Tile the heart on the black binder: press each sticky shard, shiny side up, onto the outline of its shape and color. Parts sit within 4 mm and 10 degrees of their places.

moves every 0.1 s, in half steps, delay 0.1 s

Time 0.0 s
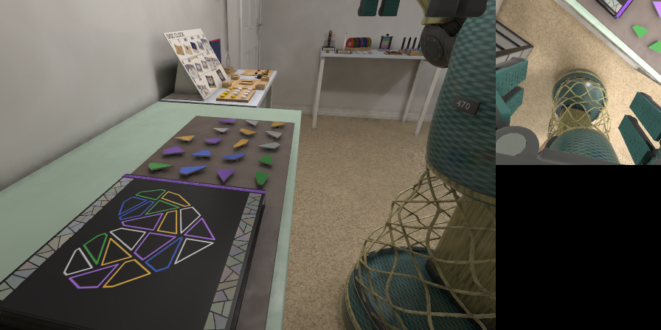C530 R547501336500600500484500599112e576401444

hold
R486506500
R462514499
R432526499
R405538500e445536489
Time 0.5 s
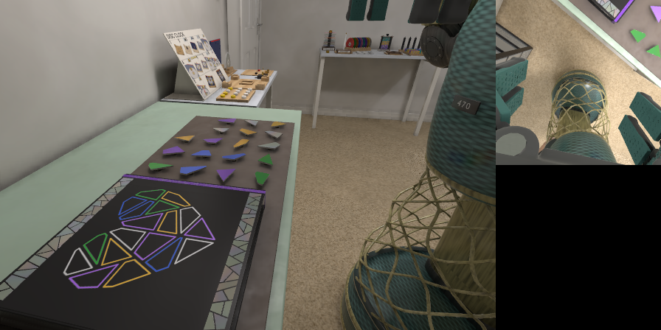C530 R542503336500600500484500599112e574402443

R391544500e437544488
R389544502e439544486
R389542502e442546484
R389542500e444548483
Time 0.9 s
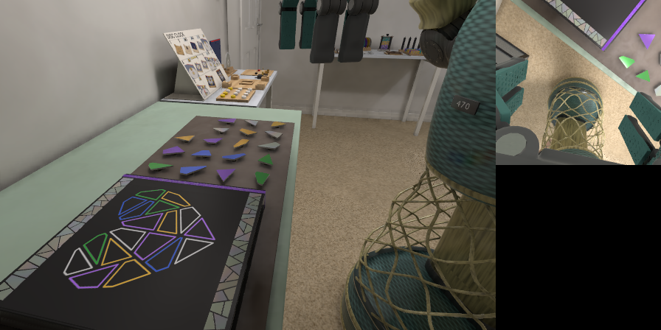C530 R518512336501600500484500599112e561411440

R393542500e448548481
R403538501e454546482
R425530500
R450520499
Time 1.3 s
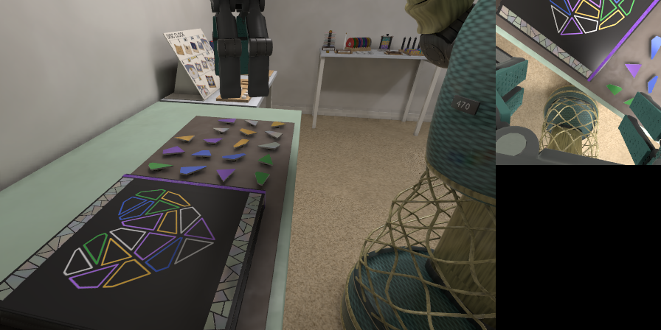C530 R496521336501600501484500599112e549421436

R474510499
R490502499
hold
hold
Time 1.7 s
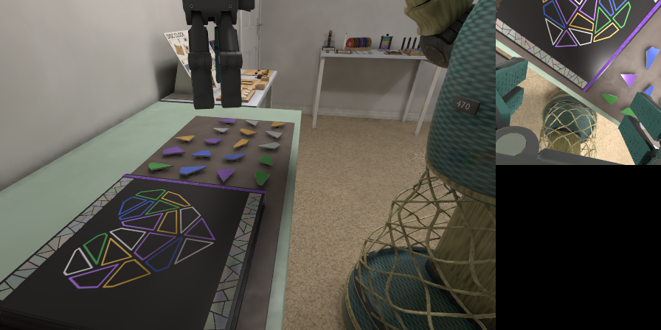C530 R491523336500600500484500599112e546425435

R504502503500498500460
R508516515498488500460
R514534530498476500460
R524556551500460500460e479516556
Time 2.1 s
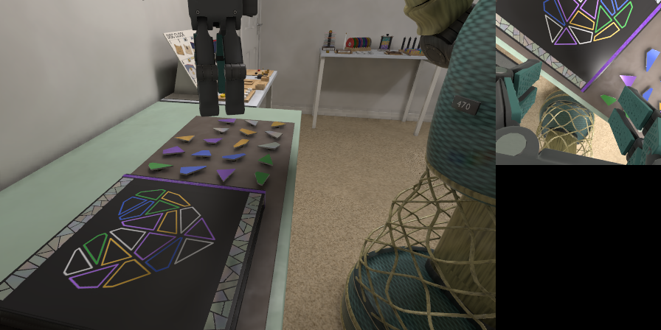C530 R492525338500600500478500598078e546425436

R530572566500448500476e473524571
R533580573500442500500e474530575
R533580573500442500500e477532572
R535580573500442500500e475536569
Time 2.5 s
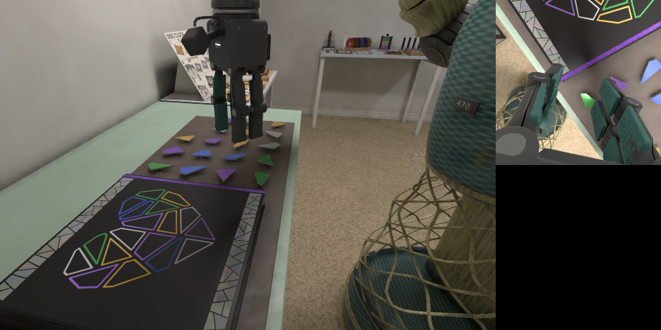C530 R499541352500600500442500582046e541430450

R533578571500442500500e477536568
R530574566500446500500e480538560
R527564558502454500500e483534550
R521546543502466500500e487524535
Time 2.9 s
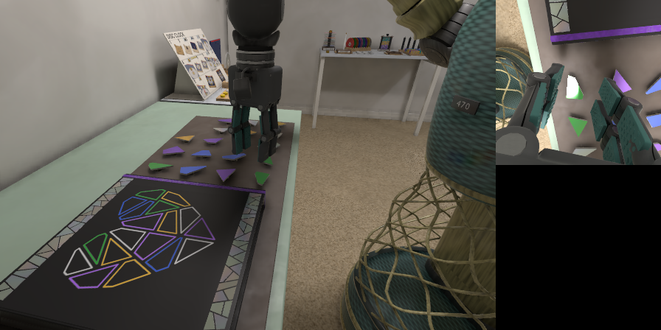C530 R505558367500600499414500551046e536438465

R513530526500478500500
R506514513
hold
hold
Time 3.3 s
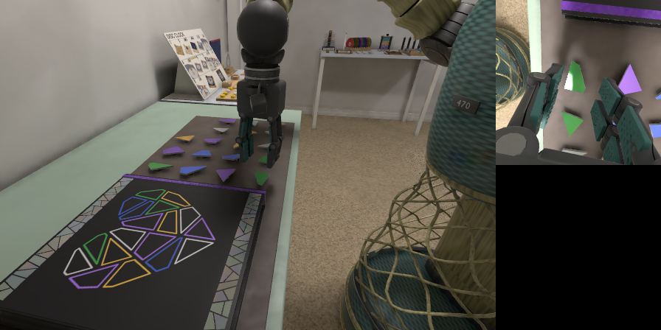C530 R508563372500600499408500539046e534441470

hold
hold
R498526498
R499550496
R501546496
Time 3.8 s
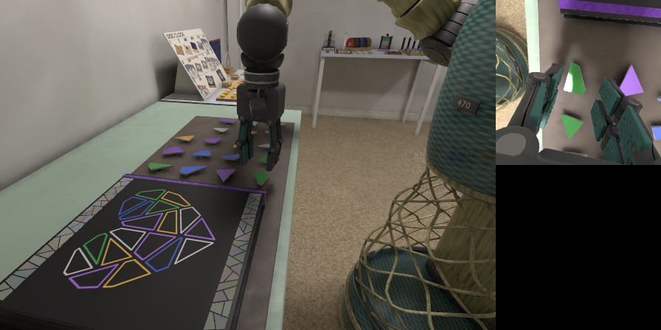C530 R508567372500600500408500539046e534442470

R500526500e491516493
R502508502500500500500
R500502500
hold
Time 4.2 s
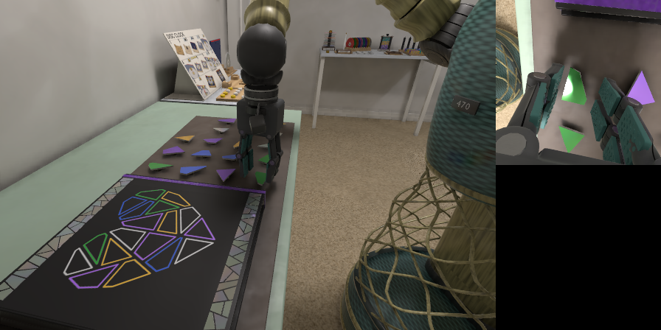C530 R508572372500600500408500539046e531445467

hold
hold
R500504500
R500508500
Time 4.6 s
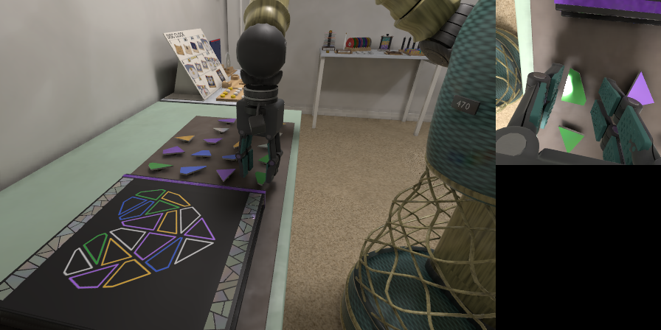C530 R508572372500600500408500539046e531445467

R500510500
R500508500
R500508500
R502508500
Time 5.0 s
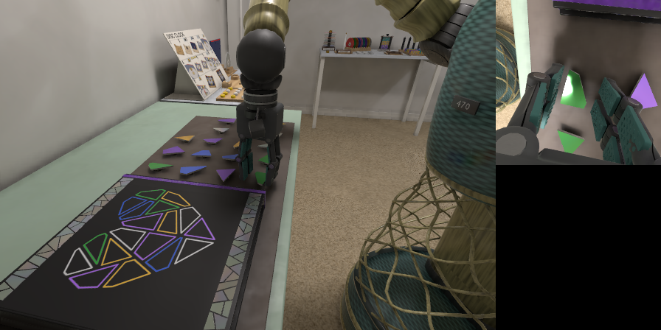C530 R508574372500600500408500539046e531446466

R502508500
R500508498
R500510498
R500510500
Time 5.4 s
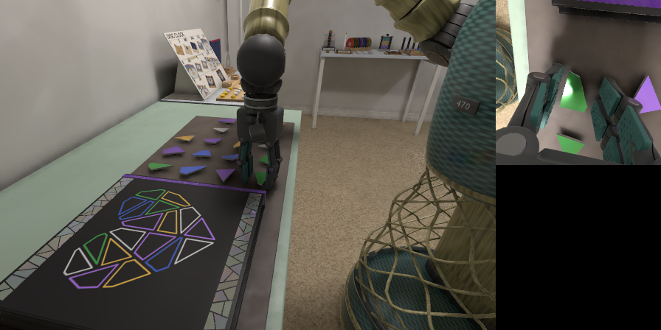C530 R508576372500600500408500539046e530447466

R500508500
R500500500
hold
hold
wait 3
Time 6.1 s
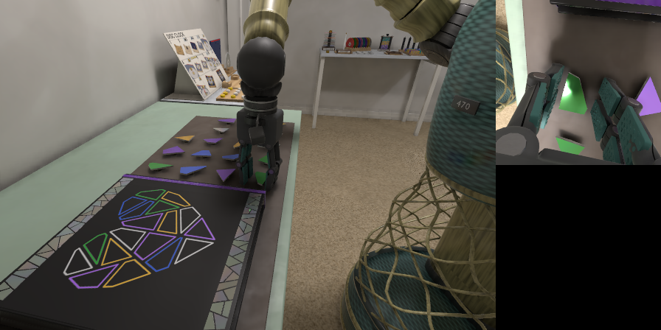C530 R508577372500600500408500539046e530447465

R500498500
R500492498
R501486496500500500482
R501488496
hold
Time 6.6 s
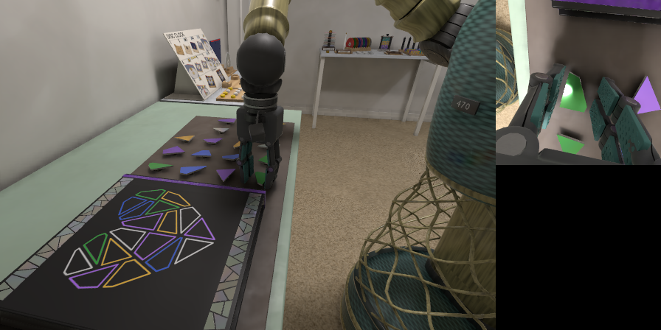C530 R508576372500600500408500539043e530446465

hold
R500494500
R500466500500500500496
R502442500e518476518
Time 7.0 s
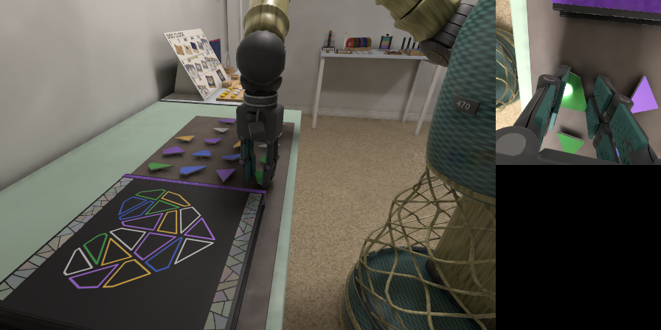C530 R508574372500600500408500539032e531446465

R502454500e512484516
hold
hold
hold
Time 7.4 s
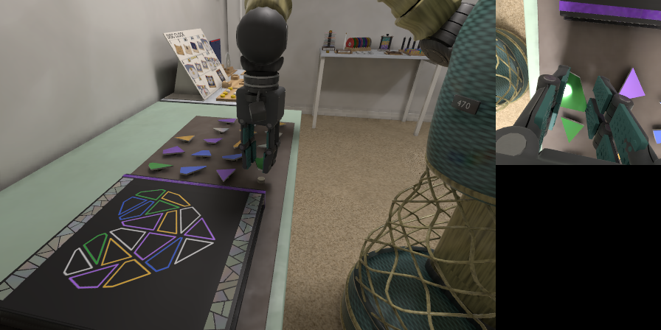C530 R508567372500600500408500539032e533442468

R481484489500518500500
R454472478500540500500
R426474466500560500500e498494455
R406484460502576500500e492502438
